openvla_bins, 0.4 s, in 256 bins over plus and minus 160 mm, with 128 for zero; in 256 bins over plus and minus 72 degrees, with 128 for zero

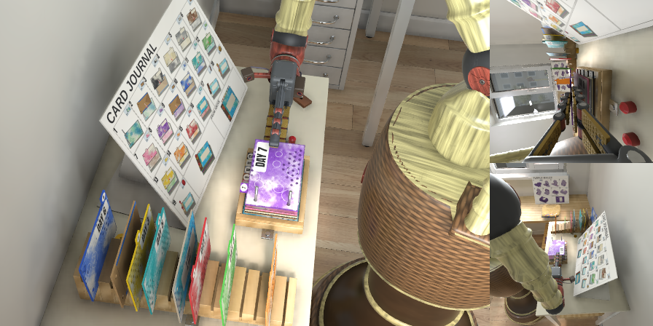R 60 -45 1341, -14 85 -51, -1 51 86, 2. Camera 1876, 5 -64 -77

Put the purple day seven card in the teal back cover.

128 131 131 128 128 128 33
